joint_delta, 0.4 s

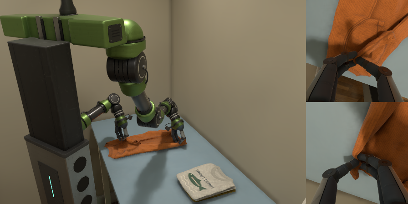R joints -16 29 53 -43 -110 -61, 576 -170 829, -6 -17 -98, 29 94 -18, 0, tips 0 -3 140, 12 8 144, -12 8 143. L joints -7 -8 110 41 -104 93, 388 114 864, -1 0 -100, -23 -97 0, 0, tips 0 5 141, 12 -8 145, -12 -7 144. Torso joints 688. Base. Camera -645 -836 1693, 75 52 -39, 56 -83 -3

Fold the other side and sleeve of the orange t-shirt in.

R498499505494496499500t500516492i500484493m500484494 Lt500484491i500516493m500515492 B500500500
